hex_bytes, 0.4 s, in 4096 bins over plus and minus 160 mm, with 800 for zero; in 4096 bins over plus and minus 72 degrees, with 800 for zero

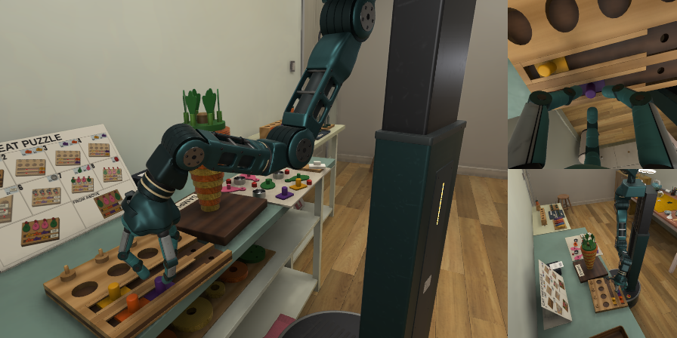R -189 355 507, 1 100 0, 98 -1 19, 36, tips 0 -27 152, 23 13 153, -23 13 152. Base. Camera 1185, -1 30 95, 100 3 0

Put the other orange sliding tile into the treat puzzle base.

7FF8025E7800800800C06800800800800800800800800800800800800
